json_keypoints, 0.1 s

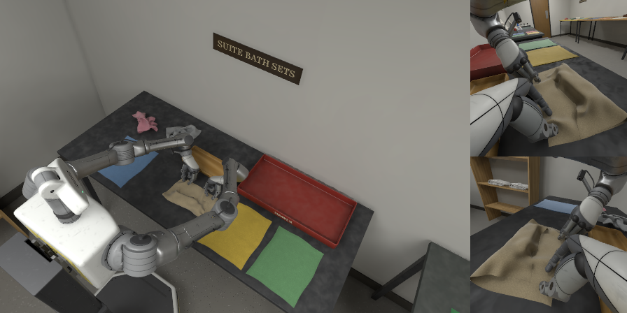R 631 -119 16, -45 -1 -89, 2 100 -2, 10, tips 15 31 134, 17 68 134, 7 47 79, -11 43 70. L 638 44 17, -45 4 -89, 3 100 3, 9, tips 15 -32 135, 17 -68 135, 7 -47 80, -11 -43 71. Base. Camera -98 -641 1433, 56 30 -77, 53 -85 6
{"right": {"points": [685.2, -117.9, 123.1, 630.9, -133.7, 16.2, 631.5, -103.5, 15.7], "thumb": [15.4, 31.3, 133.8], "index": [17.1, 67.9, 134.4], "middle": [6.7, 47.4, 78.7], "ring": [-10.7, 43.4, 70.1]}, "left": {"points": [691.6, 38.6, 123.5, 638.0, 58.5, 17.0, 637.1, 29.3, 16.0], "thumb": [15.4, -32.1, 135.2], "index": [16.7, -67.7, 135.4], "middle": [7.0, -47.2, 79.9], "ring": [-10.9, -43.1, 71.2]}, "base": [0.0, 0.0, 0.000]}

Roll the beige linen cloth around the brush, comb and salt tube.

{"right": {"points": [685.2, -118.4, 120.1, 630.8, -131.3, 13.2, 631.3, -105.9, 12.9], "thumb": [15.4, 29.3, 133.8], "index": [16.1, 71.9, 135.4], "middle": [6.7, 47.4, 80.7], "ring": [-10.7, 43.4, 71.1]}, "left": {"points": [690.7, 36.5, 118.7, 636.8, 51.3, 12.0, 636.2, 31.3, 11.4], "thumb": [16.4, -40.1, 134.2], "index": [16.7, -62.7, 135.4], "middle": [6.9, -47.2, 79.8], "ring": [-10.9, -43.3, 70.8]}, "base": [0.0, -0.1, 0.000]}
